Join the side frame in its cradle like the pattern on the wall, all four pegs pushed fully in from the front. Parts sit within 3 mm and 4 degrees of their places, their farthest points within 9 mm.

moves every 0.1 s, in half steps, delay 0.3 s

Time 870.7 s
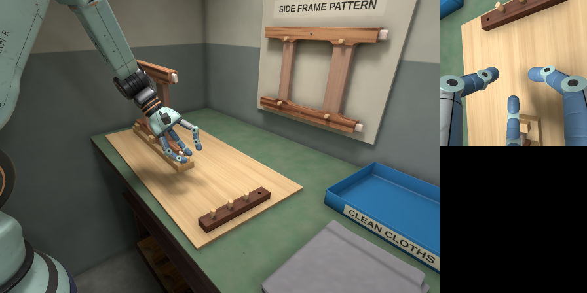C526 R479583413561577482422562502045t500470647i526515646m473515646e431466371

R592512449525542535500
R588514447526540530500
R582514450525538526500
R566516456521532519500
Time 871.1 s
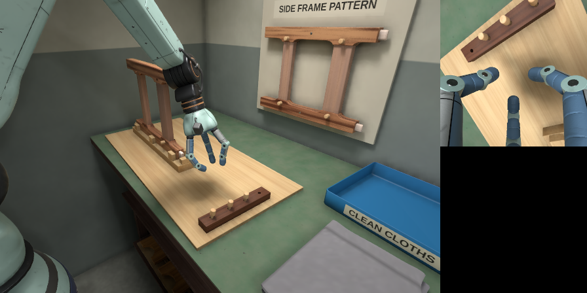C526 R496585402529594480414535537045t500470647i526515646m473515646e443466363

R553518466517526512500
R529524481508514506500
R506530494
R499522501
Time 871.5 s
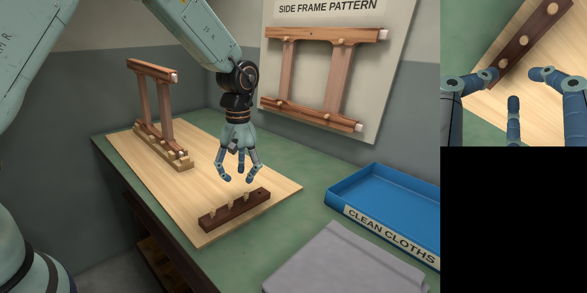C526 R515588390502600496427505568045t500470647i526515646m473515646e456470357

hold
hold
hold
R499514499t500512500i491495500m510495500
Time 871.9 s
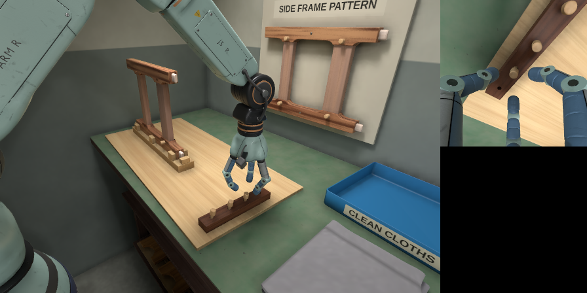C526 R519594387499600499431500573045t500470647i526515646m473515646e461473357

R500528500
R500530500t500513499i490494500m510494500
R500524500t500509500i490494500m511494500
Rt500505500i491495500m506496500
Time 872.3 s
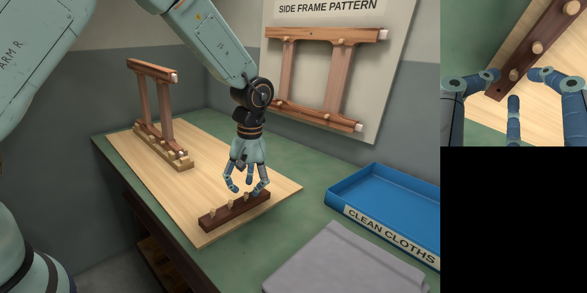C526 R518596387500600499431500572036t500475647i523513646m477513647e462474357

Rt500505500i496498500m505497500
R500500500t500501499i499499499m502499499
Rt500505497i494496496m507496496
Rt500509496i488493493m512493493
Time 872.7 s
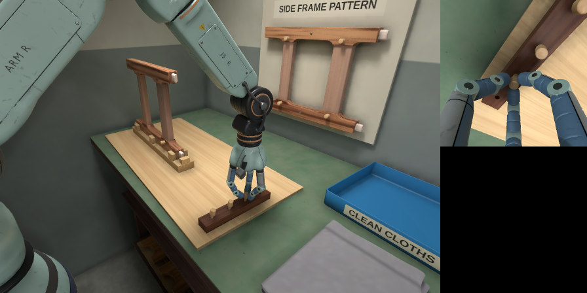C526 R519600387500600499431500572013t500486647i512507647m487507647e464476359

Rt500509496i489494494
hold
hold
hold
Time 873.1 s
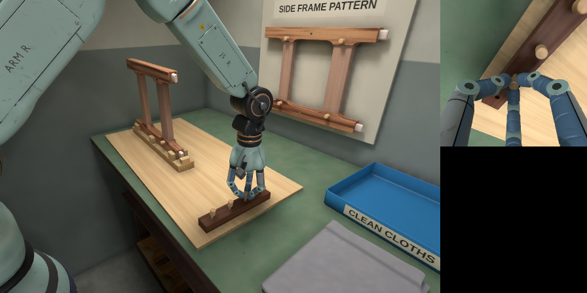C526 R519600387500600499431500572009t500488646i511506646m489506646e464476359

R500484500
R499468501
R490458507
R477458514499498499500
R452462531494496494500
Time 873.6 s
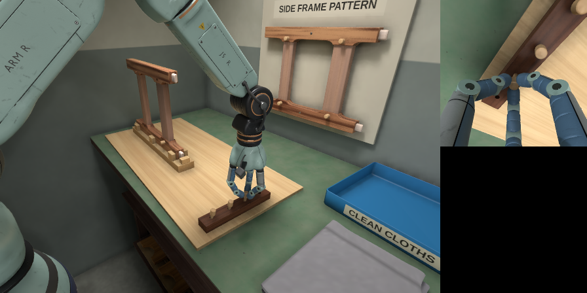C526 R518600387500600499431500572009t500488646i511506646m489506646e463476358

R425468549490496493500
R406472558490494490500
R399474560490494487500
R397476559491494484500
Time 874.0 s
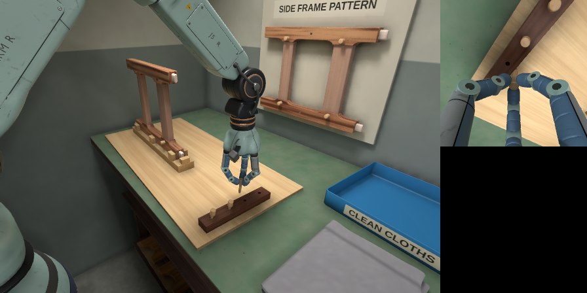C526 R515591389501600498430502572009t500488646i511506646m489506646e456470358

R395478561491494481500
R394480565492492477500i489494494m512494494
R395482569494492476500
R402488571496492476500
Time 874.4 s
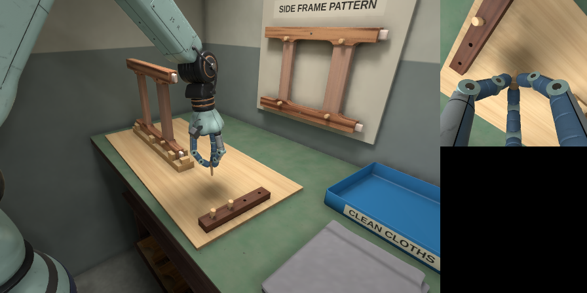C526 R492584404513599490428516567009t500488646i511506646m489506646e442464360

R405492577499492473500t500509496m512493493
R409496581502492470500t500509495i488494493m513493492
R410500582504490466500
R410504582508488465500t500510495i487493493m514492492
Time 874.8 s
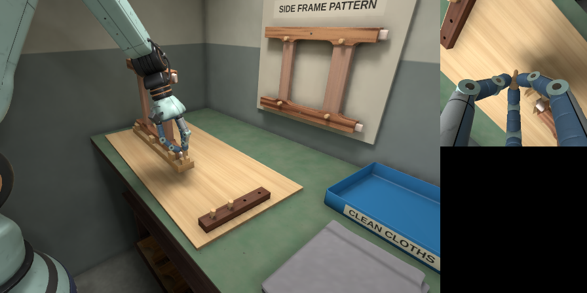C526 R471580419532594486428533561009t500488646i511506646m489506646e431463366

R410508585512486461500t500511494i485492491m515491490
R414512581517484459500
R413518580521482458500
R414526581525478457500m515492491
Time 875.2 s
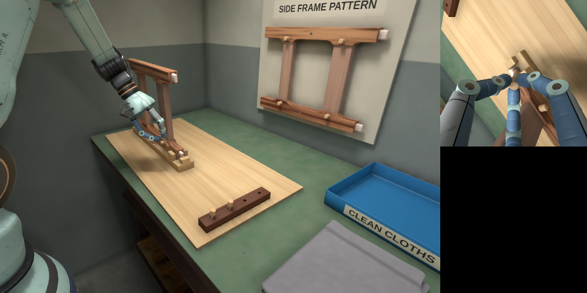C526 R451579438556583492434550557009t500488646i511506646m490506646e420469379

R414534581529476456500
R419538577531472457500
R426542573531470457500
R430544569534468460500
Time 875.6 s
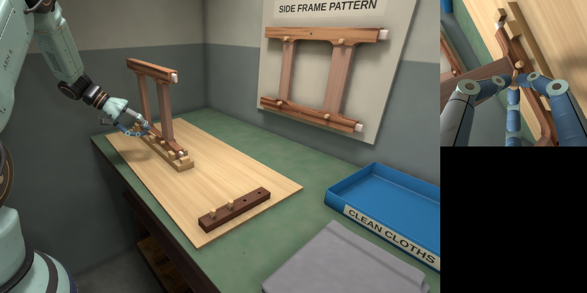C526 R433582457579560512445562556008t500489646i511506646m490506646e404482393

R436544563534466463500
R448540552531468468500
R461534543523474475500
R485522536515482483500
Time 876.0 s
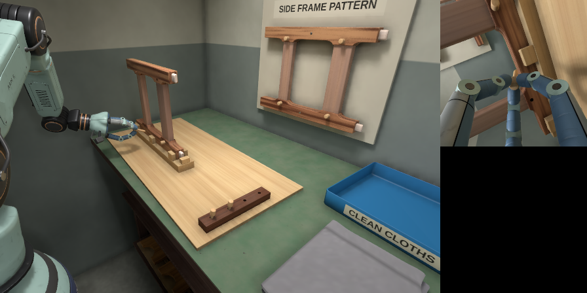C526 R416590475587527541452564560008t500489646i511506646m490506646e387503404

R508510526506490492500
R512504513503496497500t500509496i487494493m513493493
Rt500507497i490495495m510494494
R503500500
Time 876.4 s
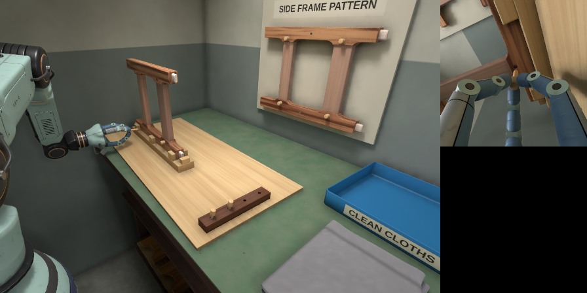C526 R407596486580502559453563562008t500489646i511506646m490506646e382521409

hold
hold
hold
R508498503
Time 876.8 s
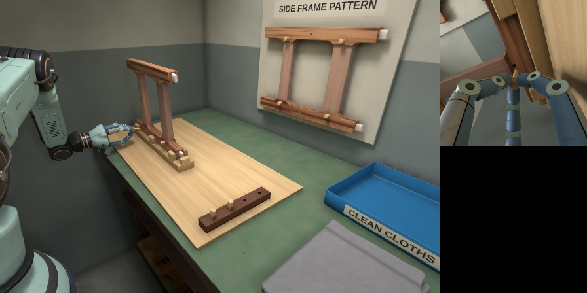C526 R408597488579500561452562562009t500488646i511507646m489506646e383523410

R515496505
R515498507
R512498510496500498500
R508498512483500488500
R505498511468500475500
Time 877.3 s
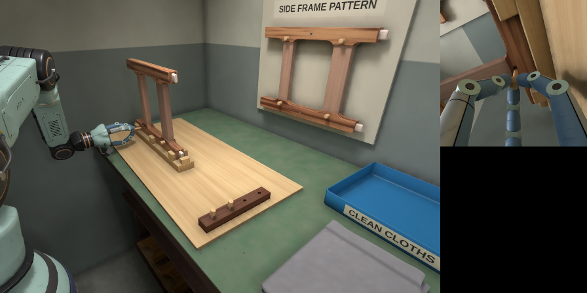C526 R410596488579500561452562562009t500488646i511507646m489506646e384522410

R504500510446500458500
R504500507427500443500t501508496i489495494m512494493
R501502504421500437500t501509495i487494493m513493492
R501502504421500437500t501511494i486493492m515492491
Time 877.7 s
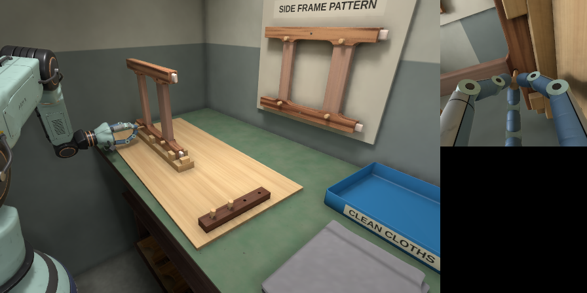C526 R412596490579500561459574553009t500488646i511507646m489506646e385523411

R501502504420500438500t501511494i485493491
R501502501418500437500t501511494
R501504501421500437500
R501504501421500437500
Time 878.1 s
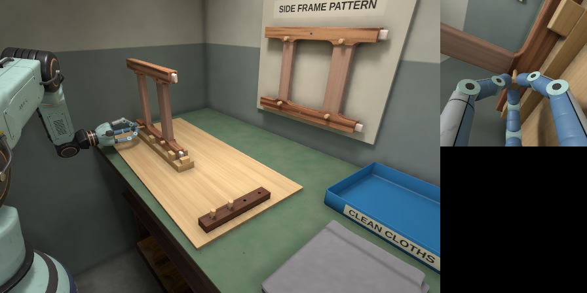C526 R412596491579500561494599508009t500489646i511507646m489506646e386524411

R503502503418500437500
R504502502418500437500
R503502500420500438500
R503502500418500437500
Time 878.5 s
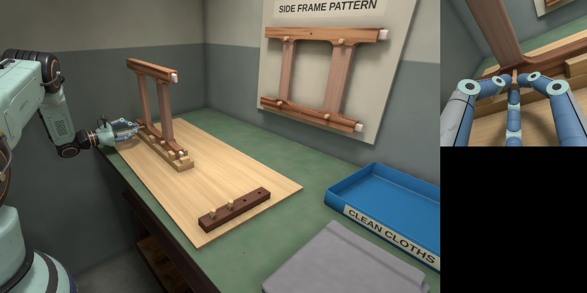C526 R413597492580500561537579451008t500489645i511507646m489507646e386524411

R503502500418500437500t501510495m516492490
R504502499418500437500
R506500500421500437500
R504500502425500441500
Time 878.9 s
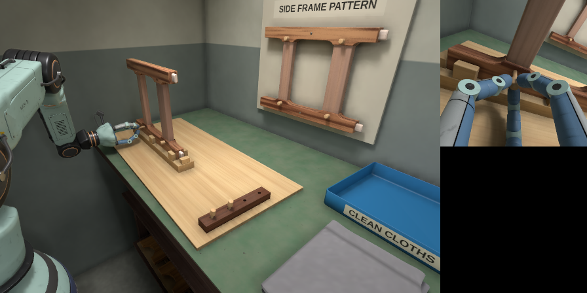C526 R413597492580501561560503420008t500489645i511507646m489506646e386524411

R501500501454500466500
R500498500482500487500
Rt501508496i488493493m514494492
Rt501506497i490494495m511495494
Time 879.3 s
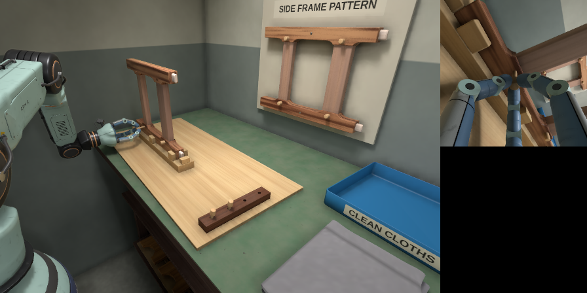C526 R414597492580500560546434440008t500489645i511507646m489506646e386525411

R500500500507500504500t501506497
R501500501537500528500t501506497
R503500503568500554500t501506497i489495494
R506498503582500566500t501507496i488495493m512494493
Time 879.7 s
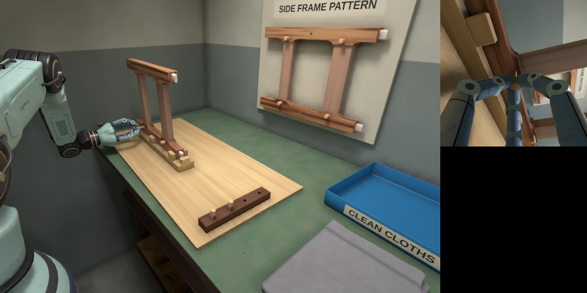C526 R414597492580501561542427446009t500489645i511507646m489507646e386524411

R507498504585500566500t501509496i487494493m514493492
R507500504585500566500t501510496i485493492m515492491
R507500504586500567500t501510495i485493491m516492490
R508500506586500567500t501510495
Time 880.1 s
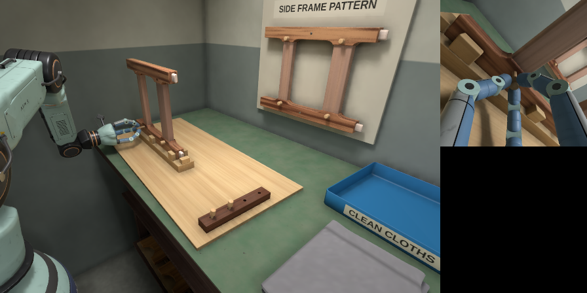C526 R414597492579501561557463426009t500488645i511507646m490507646e387524411

R508500506586502567500t501510495
R510500505586502567500
R508500503585500566500
R508500503586500567500
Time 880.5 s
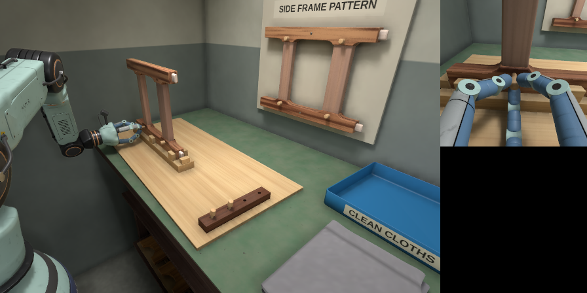C526 R415597493579501561552552432008t500489645i511507646m490507646e388524412

R508502506586500567500
R508502506585500566500
R507502504585500566500
R506502503585500566500
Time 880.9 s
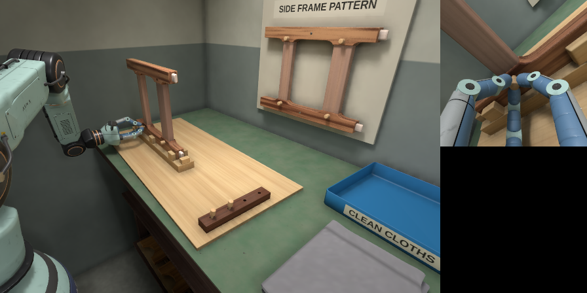C526 R417597494579501561512598484008t500489645i511507646m490507646e389524412

R504500502573500560500
R504500502512500513500
R501502501450500462500
R501502501421500437500
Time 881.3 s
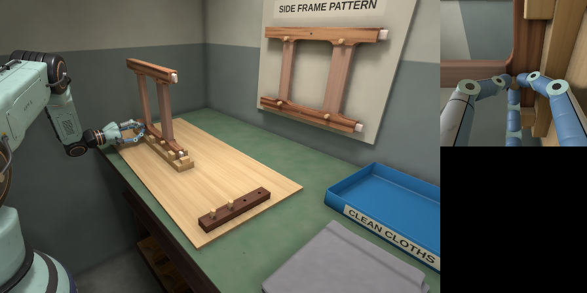C526 R418597495579500561470587539008t500489645i511507646m490507646e389525412

R501502501414500433500
R501500501414500433500
R503500503414500433500
R503502503414502433500
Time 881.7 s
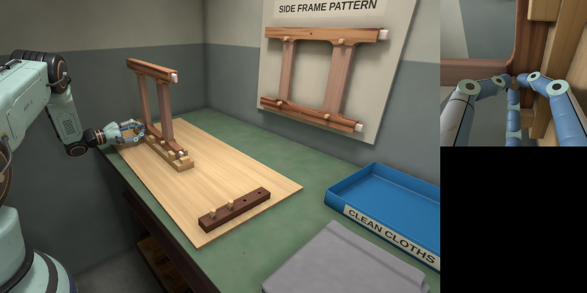C526 R418597495579500561478593528008t500489645i511507646m490506646e390525412

R504502502414502433500
R504502502414500433500
R504502502420500438500
R504500502450500462500t501510495i486491491m517495490
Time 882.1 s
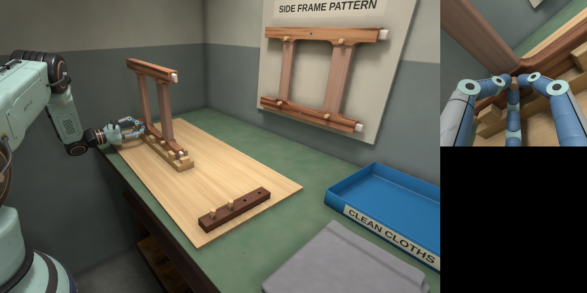C526 R418597496579500561521594472008t500489645i510508646m489506646e389525412

R504500502482500487500
hold
hold
R501500499500500500500t501505498i493495496m509497496
